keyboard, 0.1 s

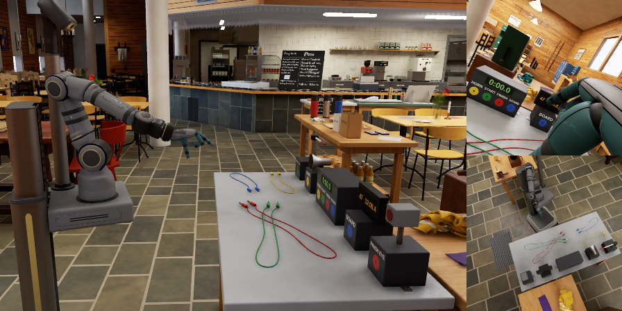R -113 309 1382, 51 82 27, 86 -48 -16, 61, tips 13 -11 103, 13 89 104, 5 37 62. Base. Camera 588, 0 23 97, 100 -2 0

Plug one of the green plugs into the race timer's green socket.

> a13 f12 w28 i2 q5 j4
